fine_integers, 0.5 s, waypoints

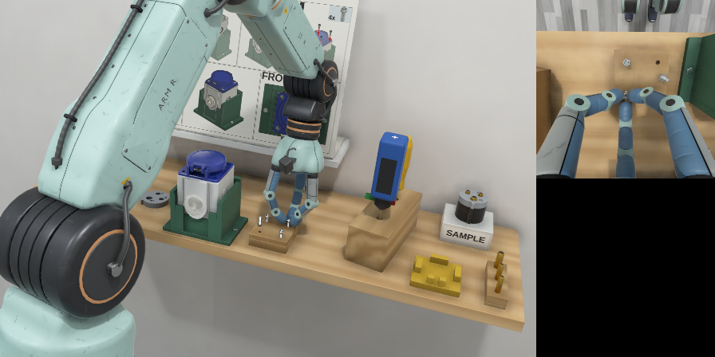R 420 -124 40, -22 0 -97, 48 87 -11, 9, tips 0 -13 146, 11 7 146, -11 6 146. Base. Camera -482 -350 591, 85 26 -46, 32 -95 6
42005,-12423,3956,-7491,-28229,795,899,0,-1260,14605,1063,695,14589,-1054,609,14561,0,0,0

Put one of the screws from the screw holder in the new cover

42018,-12421,4675,-7491,-28225,795,516,0,-1072,14546,913,501,14521,-878,514,14505,-9,8,1
